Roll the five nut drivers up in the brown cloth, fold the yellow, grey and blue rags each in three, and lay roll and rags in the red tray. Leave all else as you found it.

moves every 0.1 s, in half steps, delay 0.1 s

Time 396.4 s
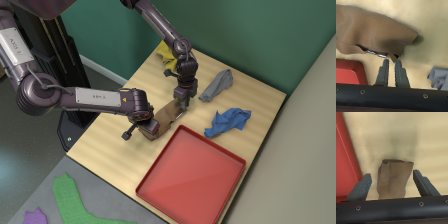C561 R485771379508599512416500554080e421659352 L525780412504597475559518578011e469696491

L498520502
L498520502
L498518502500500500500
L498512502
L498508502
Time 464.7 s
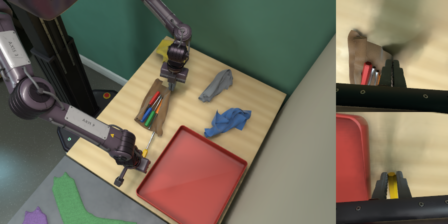C561 R477781346510598516407503537017e417661350 L510780436493599489596504471002e471697508

R478494494496508504500 L510496502500508498500
R478496496498508504500 L512498502498508498500
R478498496498508504500 L512498500498510500500
R478500498496508504500 L512500500500510500500
R476502500494506502500e496496496 L512504500500510498500
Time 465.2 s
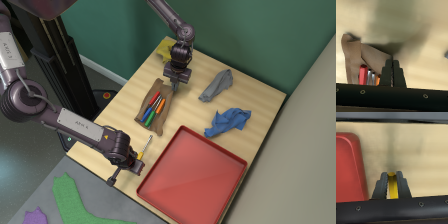C561 R472781343508599512410501544017e413660348 L514780436493599488593502462002e474695507

R474504500496506502500 L512508498498512498500
R474504500496506504500 L512510498498512498500
R476508502496506504500 L514510498498512498500
R478508502496506504500 L512510500500510498500
R484508502496506504500 L510508500500510498500
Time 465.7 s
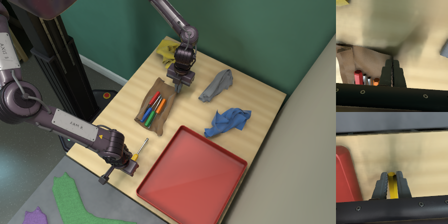C561 R465782343505600507414500550017e410659346 L518783435493599488587501451002e478693504

R490506502496506502500 L506508500498508498500
R494506502 L506508500498504500500
R494506502 L504506502500502500500
R496506502 L500504500
R496506502 L500506500
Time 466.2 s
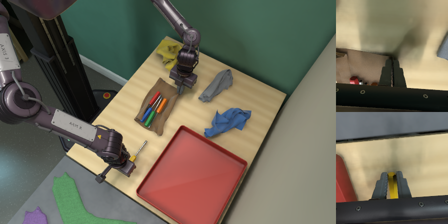C561 R463785343503600505416500554017e409660347 L520785435493599488584500446002e481692502

hold
R498502504 L500502502
hold
hold
hold
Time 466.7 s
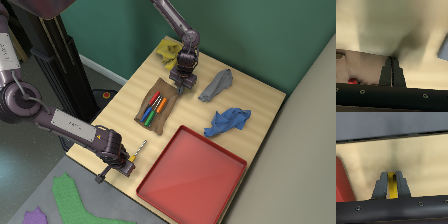C561 R463786343504600505416500554017e409661347 L521787434493599488584500446002e481692502

hold
hold
L500498504
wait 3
R498498502 L500496502
hold
hold
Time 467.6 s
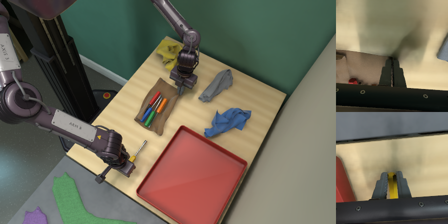C561 R462786343503600505416500554017e409661347 L521786435493599488584500446002e481692502

L498498502
L498494502
L498494502
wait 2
L498500500500500500510
L500502500500500500504
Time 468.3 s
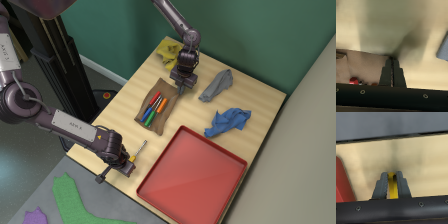C561 R462786343503600505416500554017e409661347 L521786435493599488584500446002e481692502

R498498502500500500508 L500502500500500500507
L502500500
R498498502500500500510 L502498498500500500507
L504498498
R498498502500500500503 L506500496
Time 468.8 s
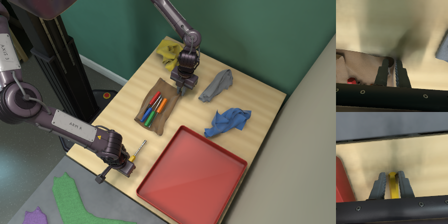C561 R462786343503600505416500554027e409661347 L521786434493599489585500447016e481691501

R498500502 L508500494
L512498492
R500496502 L516496490
R500492502 L520496488498500500504
R498490502 L522498488
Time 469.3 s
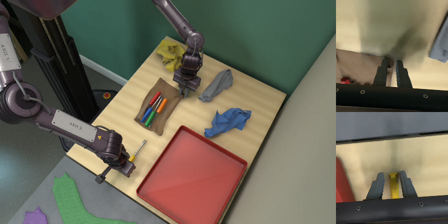C561 R462786343503600505416500553030e409661347 L525787432492599489584500446016e484690497

R498488502 L520498490500500500500
R498486502 L514496492
R498486502 L508492496
R500480506 L502484502
R500470508 L498474506500500500504
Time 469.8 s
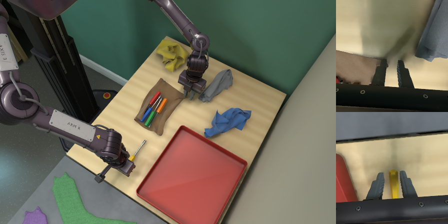C561 R462783343503600505416500554030e408659345 L530786429492599489584501446020e487687491

R502464512 L494466514500500500500
R502464516 L494460516
R504466518 L492462516
R504472522 L490468516500500500503
R504482530 L482478514
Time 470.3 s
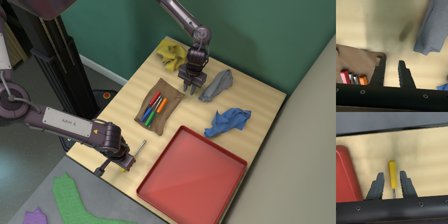C561 R463774346503600505416500554030e405654342 L529777431493599488585500447024e486688498

R508488540502500498500 L474484518
R510490556 L466486522
R509492568502500498500 L460488526
R511492578504500498500 L456490530
R511494580e524510512 L456492532500500500503
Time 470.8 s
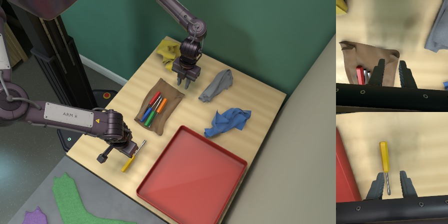C561 R466771358505600506416500554030e405655342 L522773436493599488585500447027e481692506

R511496578502500498500e528508512 L458494528
R513496570502500498500 L460496528
R511498562 L462498524
R512500554502500498500 L464502520
R510502550504500498500 L468504518
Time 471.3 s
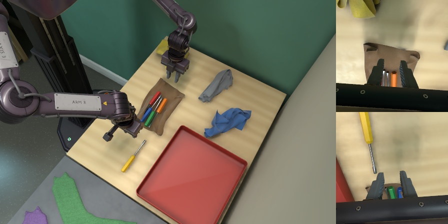C561 R469770378506599508416500554030e410657345 L510771443493599488585500447030e473695515

R510504548 L468504518
R512506548502500498500 L468506518
R512508544502500498500 L470508516
R510508538 L472508514
R508510534 L474510512
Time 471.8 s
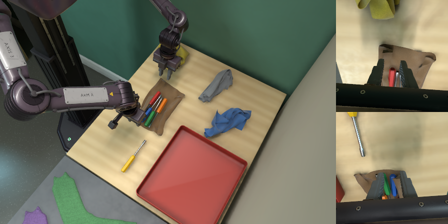C561 R473772391507599511416500554030e415661350 L502773448493599488585500447030e468695522

R506508526502500500500 L482508508
R504504516502500498500 L488506506
hold
R498500502 L496500502
hold
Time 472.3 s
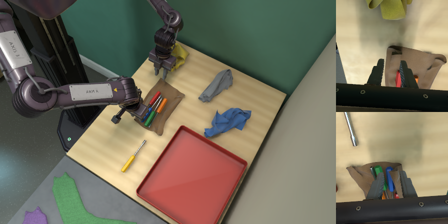C561 R475774397508599512416500554030e417664353 L498775450493599488585500447030e466695525

hold
L498498500
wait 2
R496500500 L496500498
hold
L498500500
hold
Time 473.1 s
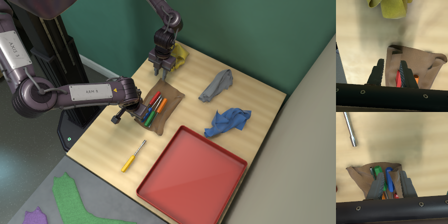C561 R474774397508599512416500554030e417664353 L498775450493599488585500447030e466695525

hold
R498500500500506500500 L498500502500494500500e492502494
R498500502500512500500 L498500502500488500500
R498500502502520500500 L498500502500480502500
R498502504502528500500 L500500500498472502500
R498502502502532500500 L498500500498468500500
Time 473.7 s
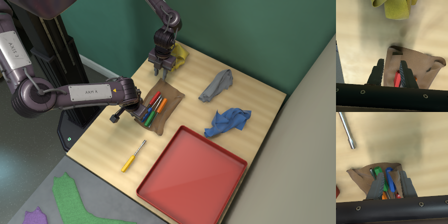C561 R474774397509599512421500561030e416665353 L498776450493599488589501454030e464696525

R496502504502534498500e490508500 L498500502498466500500
R498502504500536498500 L498502502498464502500
R496502504502536500500 L500502500500464502500
R496502504502534500500 L500502500500466502500
R498502504502534498500 L500500502498466500500
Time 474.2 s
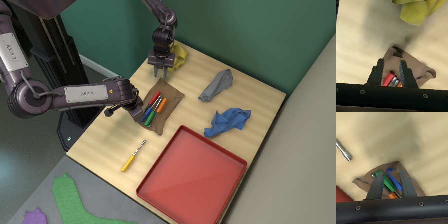C561 R474775398512599510445499583030e413668353 L498776450496599485599502486030e458697526

R498502504502536500500 L498500502498464500500
R498502504502536500500 L498502502498464502500
R498502504502534498500 L500502502498464502500
R498502504502534498500 L500502500500466500500
R498502504502536500500e496510506 L498502500500466500500
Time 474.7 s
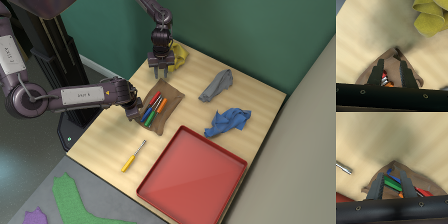C561 R474776399516598507475497597030e409672354 L498777450500598482598503519030e451698527

R496502504502536500500 L498500500498464502500
R498502504500534500500 L498500502498464502500
R498502504500534500500 L500502502500466500500
R498502506502534500500 L500502502500466500500
R498502504502536498503 L498502502498464502500
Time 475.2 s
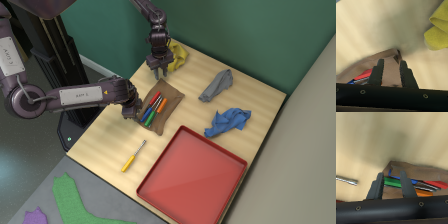C561 R474777399517598502509496600030e406675356 L499778450505598483586505550030e446698527

R496502504502536498500 L498500500498464502500
R496502504502534500500 L498500500500466500500
R498502504502532500500 L498502502500468500500
R498502504500530500500e500508508 L500502502498470500500
R500500502500524498500 L500500502498476500500
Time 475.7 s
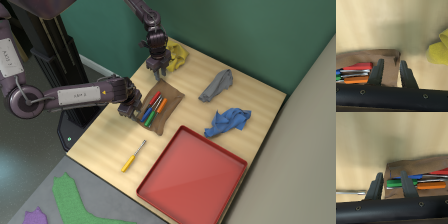C561 R473778400518598499541494591033e403679359 L498778450509598484565506576030e441698526

R498500502500516498500 L498500502500484500500
R496500502500508500500
L498498500
L500498500500500500500
hold
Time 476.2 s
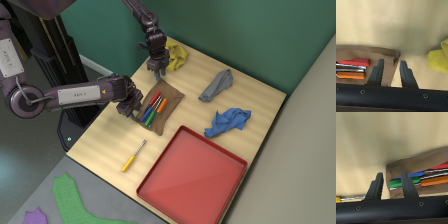C561 R473778401518598496552494585033e403680360 L499779450511598485555507583030e440698526

hold
hold
R498502500 L498502500
R498508502500500502497 L498508500502500500500
R498514504500500506500 L498512500504500502500
R500516502500500508500 L500514500506500502497
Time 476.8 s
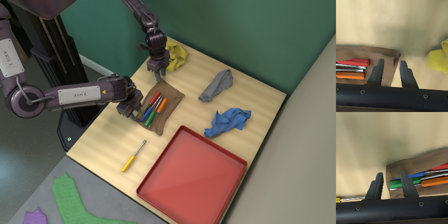C561 R473779401517598496552494585033e403681360 L499779450510598486555506584030e440698526

R500516502500500508500 L502514498508500502500
R498516502500502508500 L500514500508498502500
R498512504500502508500 L498510500508498502500
R498508502500500506493 L496506500508500502500
R498502502500500504500 L498502500504500502495
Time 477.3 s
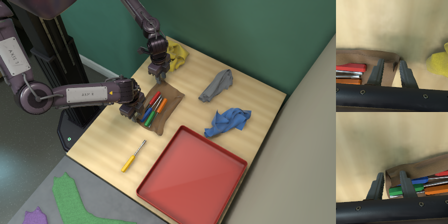C561 R473784401510599496553498585030e408683365 L499783450508599493554502584026e444699522

R498500500 L498500500502500500500
R500498500498500502500
hold
R500498500500500500500
R498500500500500500492 L498500500500500500493
